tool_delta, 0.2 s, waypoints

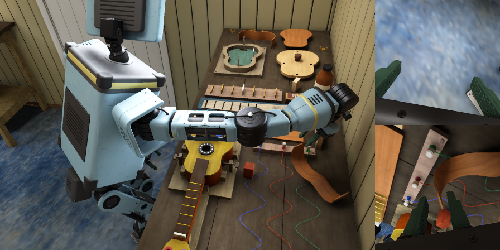R 346 821 797, -39 92 8, 40 24 -89, 30. L -345 1464 1320, 52 85 -6, -13 1 -99, 110. Base. Camera 1825, -7 66 74, 99 10 0

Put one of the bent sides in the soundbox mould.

R508501522499499501500 L501500500 B500500500
